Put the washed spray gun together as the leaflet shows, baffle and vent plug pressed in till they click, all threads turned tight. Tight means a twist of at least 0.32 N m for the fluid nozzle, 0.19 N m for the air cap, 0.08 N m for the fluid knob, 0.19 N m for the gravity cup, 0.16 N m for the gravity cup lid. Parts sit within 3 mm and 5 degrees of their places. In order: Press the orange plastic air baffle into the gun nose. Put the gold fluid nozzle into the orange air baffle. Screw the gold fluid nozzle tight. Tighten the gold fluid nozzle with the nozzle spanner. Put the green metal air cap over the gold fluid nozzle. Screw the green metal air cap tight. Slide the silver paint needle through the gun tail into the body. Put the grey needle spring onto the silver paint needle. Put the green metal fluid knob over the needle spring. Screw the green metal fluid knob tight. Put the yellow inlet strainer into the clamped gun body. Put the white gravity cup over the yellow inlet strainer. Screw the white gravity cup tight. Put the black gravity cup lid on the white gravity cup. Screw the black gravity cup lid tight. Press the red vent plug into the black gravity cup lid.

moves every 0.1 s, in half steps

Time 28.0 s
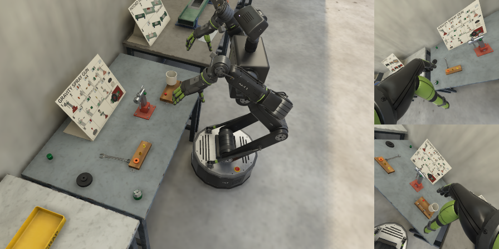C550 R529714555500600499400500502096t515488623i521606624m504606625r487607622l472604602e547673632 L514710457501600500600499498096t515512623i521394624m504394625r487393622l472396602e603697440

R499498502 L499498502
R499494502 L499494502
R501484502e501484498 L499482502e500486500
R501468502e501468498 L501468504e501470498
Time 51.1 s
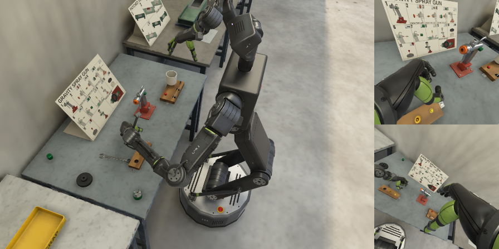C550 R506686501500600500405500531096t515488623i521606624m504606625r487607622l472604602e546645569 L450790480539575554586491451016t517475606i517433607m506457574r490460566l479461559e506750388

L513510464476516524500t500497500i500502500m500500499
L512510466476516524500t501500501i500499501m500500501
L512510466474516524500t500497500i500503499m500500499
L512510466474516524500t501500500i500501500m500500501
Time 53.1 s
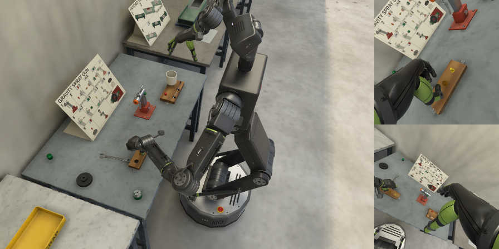C550 R506686501499600500405500531096t515488623i521606624m504606625r487607622l472604602e546645569 L455808456500600500567500426010t517471606i518435607m506457574r490460567l478461560e513742377

L505520504
L505526506e498508506
L505528506
L501526502
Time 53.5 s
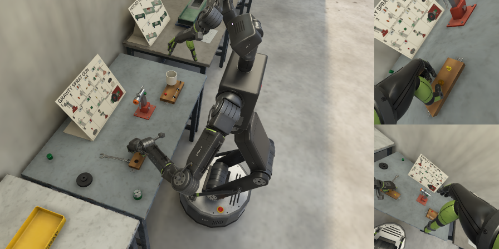C550 R506686501499600500405500531096t515488623i521606624m504606625r487607622l472604602e546645569 L455814457501600500567500425010t517471606i518435607m506457574r490460567l478461560e513744379

L502522501
L502514501
L504506501
hold
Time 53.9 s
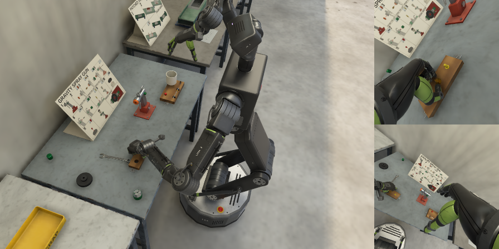C550 R506686501500600500405500531096t515488623i521606624m504606625r487607622l472604602e546645569 L455817456501600500567500426010t517471606i518435607m506457574r490460567l478461560e513746380

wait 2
Lt500495500i500505500
hold
Li500505500
Li500505500
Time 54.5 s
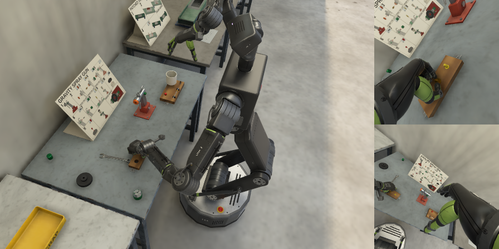C550 R506686501500600500405500531096t515488623i521606624m504606625r487607622l472604602e546645569 L455817456501600500567500426004t517467607i518439608m506457574r490460567l478461560e513746379

Lt500499500i500505500
Li500499500
Lt500499498i500502498m500500499r500500499l501500499
L502500501t501496497i501505497m500500497r500500497l501500497
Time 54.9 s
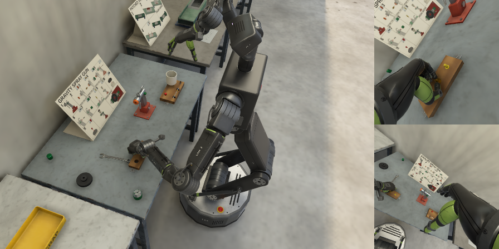C550 R506686501500600500405500531096t515488623i521606624m504606625r487607622l472604602e546645569 L455817456501600500567500426003t517467607i518441608m506457574r490460567l478461560e513746379

Lt501494496i501507496
L501500502t501495497i501506497m500500497r500500497l501500497
Lt501493497i502507497m500500497r500500497l501500497
L502500501m500500497r500500497
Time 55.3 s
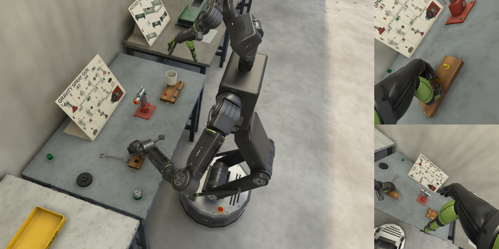C550 R506686501499600500405500531096t515488623i521606624m504606625r487607622l472604602e546645569 L455817456500600500567500426001t518466605i519442607m507457570r490460562l479461556e513746380

Li501508497m500500497r500500497l500500498
Lm500500497r500500497l500500498
hold
L502502501m500500497r500499498l500499498
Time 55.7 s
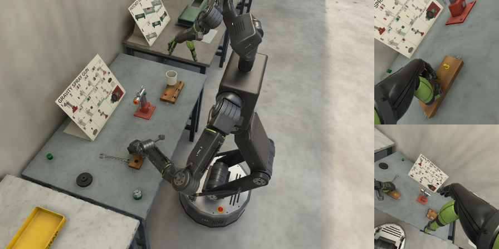C550 R506686501499600500405500531096t515488623i521606624m504606625r487607622l472604602e546645569 L455817457500600500567500425001t518466606i518442608m507457567r490460559l479461553e513746380

hold
L502500501t501490495i502511494m500499498l500499499
L502494501t501489495r499499499l500499499
L502486501t501488494i503513493m500499499
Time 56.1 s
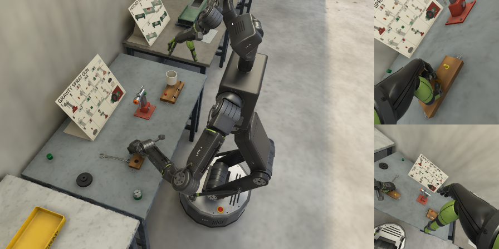C550 R506686501499600500405500531096t515488623i521606624m504606625r487607622l472604602e546645569 L455817457500600500567500425002t518466606i518442608m507456564r490459558l479460552e513746380

L502474501m500499499r500499499l500499499
L501466504501496496500r500499499
L500464508503492490500
L496466513504488485500r500499499
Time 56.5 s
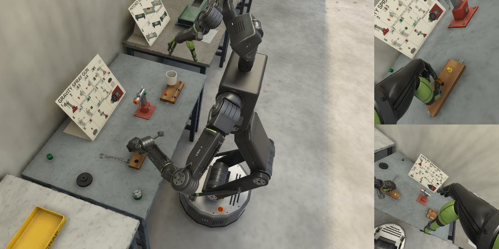C550 R506686501500600500405500531096t515488623i521606624m504606625r487607622l472604602e546645569 L455811457504600501569498428002t518466606i518443608m507455563r490458556l478458551e512744379

L493472519506482479500
L491478522507478475500
L491480524508478473500
L489480524508478473500
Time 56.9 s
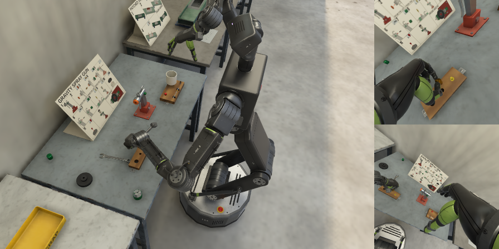C550 R506686501500600500405500531096t515488623i521606624m504606625r487607622l472604602e546645569 L453806462521597508578488438002t518466606i518443608m507455563r490458556l478458551e508745383

L489480524508476473500
L491480522508476473500
L491480522510476474500
L489482522510476474500
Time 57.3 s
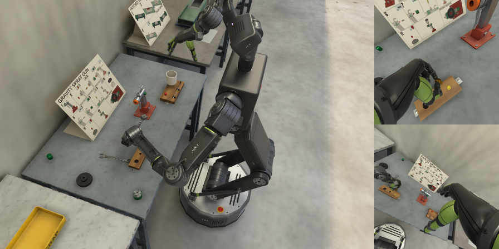C550 R506686501500600500405500531096t515488623i521606624m504606625r487607622l472604602e546645569 L452802467538590519584475452002t518466606i518443608m507455563r490458556l478458551e504748388

L491482522508478473500
L491482522508478473500
L491482522508476473500
L491482522510476474500
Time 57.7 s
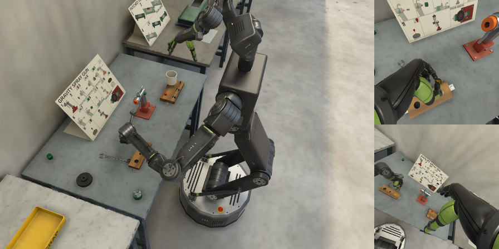C550 R506686501499600500405500531096t515488623i521606624m504606625r487607622l472604602e546645569 L450799472550581530585462463002t518466606i518443608m507455563r490458556l478458551e500749394

L493482523510476474500
L493482523508476473500
L492482521508478473500
L494482521510478474500
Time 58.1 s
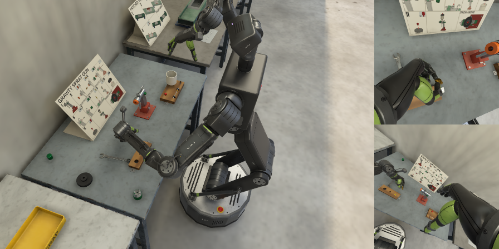C550 R506686501499600500405500531096t515488623i521606624m504606625r487607622l472604602e546645569 L448795478559565547580444476002t518466606i518443608m507455563r490458556l478458551e497750399

L493482523510476474500
L493484523508476473500
L494484521508478471500
L495482524510476472500
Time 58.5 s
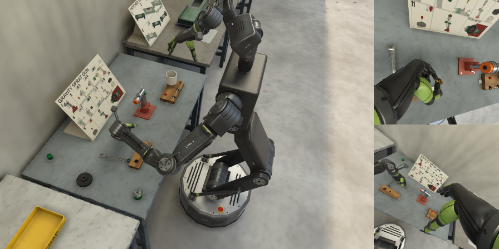C550 R506686501499600500405500531096t515488623i521606624m504606625r487607622l472604602e546645569 L446791483562549561570430486002t518466606i518443608m507455563r490458556l478458551e495752403

L496482522508476473500
L496482522508476473500
L495482524510478474500
L495484524510478474500
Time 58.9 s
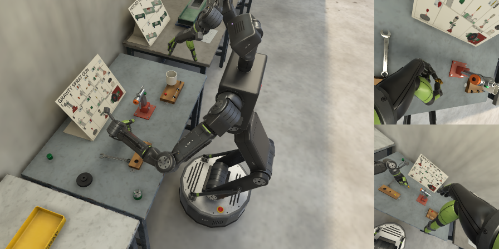C550 R506686501499600500405500531096t515488623i521606624m504606625r487607622l472604602e546645569 L445787488558532575556417492002t518466606i518443608m507455563r490458556l478458551e494753406

L495484524508476473500
L498482522508476473500
L498484522508476473500
L498484522510476472500
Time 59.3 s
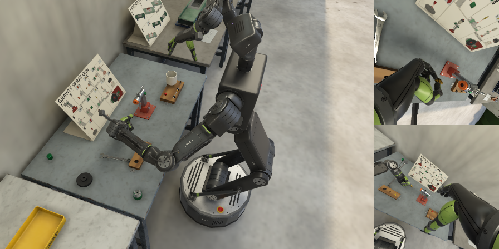C550 R506686501500600500405500531096t515488623i521606624m504606625r487607622l472604602e546645569 L443783493549517586539408496002t518466606i518443608m507455563r490458556l478458551e494754408

L497482524510478472500
L499482527509480476500
L500486529506482479500
L506488531505486483500
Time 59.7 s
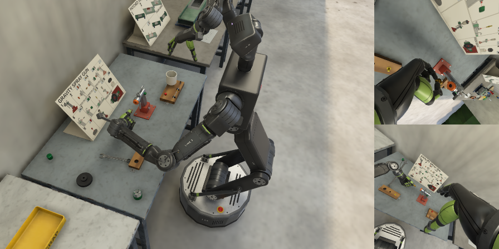C550 R506686501500600500405500531096t515488623i521606624m504606625r487607622l472604602e546645569 L442780499536503593521402495002t518466606i518443608m507455563r490458556l478458551e495756411

L509492532503490490500e498502508
L509494528501494496500
L507496521
L507498512
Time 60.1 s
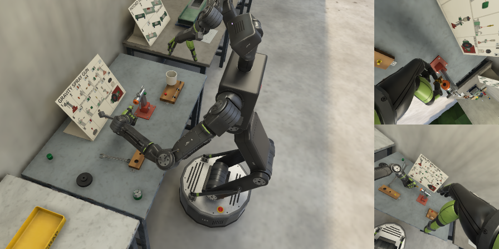C550 R506686501499600500405500531096t515488623i521606624m504606625r487607622l472604602e546645569 L443779505532500595516402494002t518466606i518443608m507455563r490458556l478458551e494757412

hold
hold
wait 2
L503498505
L506498508500498500500
